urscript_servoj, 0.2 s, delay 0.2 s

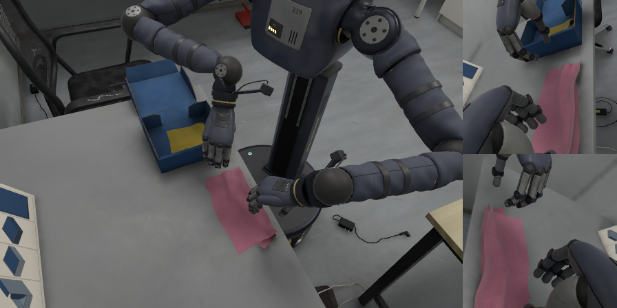R joints 74 17 -92 117 40 -75 67, 422 79 914, 0 0 -100, 80 60 0, 36, tips 15 21 125, 21 72 125, 4 72 125, -13 73 122, -28 75 109. L joints 35 65 -39 107 99 -70 -51, 449 266 909, 0 -1 -100, -20 98 -1, 36, tips 15 -21 125, 21 -72 125, 4 -72 125, -13 -73 121, -28 -74 109. Torso joints 698. Base. Camera 861 469 1633, -49 -41 -77, -69 72 6
servoj([1.2904, 0.3049, -1.6007, 2.0369, 0.6914, -1.3045, 1.1646]) # right
rq_move(159) # right
set_thumb([0.015, 0.021, 0.125]) # right
set_index([0.021, 0.072, 0.125]) # right
set_middle([0.004, 0.072, 0.125]) # right
set_ring([-0.013, 0.073, 0.122]) # right
set_little([-0.028, 0.075, 0.109]) # right
servoj([0.6170, 1.1344, -0.6836, 1.8675, 1.7247, -1.2192, -0.8856]) # left
rq_move(158) # left
set_thumb([0.015, -0.021, 0.125]) # left
set_index([0.021, -0.072, 0.125]) # left
set_middle([0.004, -0.072, 0.125]) # left
set_ring([-0.013, -0.073, 0.121]) # left
set_little([-0.028, -0.074, 0.109]) # left
set_torso([0.698])
set_base([0.000, 0.000, 0.0000])

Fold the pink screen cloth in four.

servoj([1.2834, 0.2862, -1.5960, 2.0297, 0.6807, -1.3680, 1.2232]) # right
rq_move(158) # right
set_thumb([0.015, 0.020, 0.125]) # right
set_little([-0.027, 0.075, 0.109]) # right
servoj([0.6115, 1.1509, -0.6802, 1.8699, 1.6987, -1.1936, -0.8320]) # left
set_thumb([0.015, -0.020, 0.125]) # left
set_little([-0.028, -0.075, 0.109]) # left
set_base([0.000, 0.000, 0.0003])
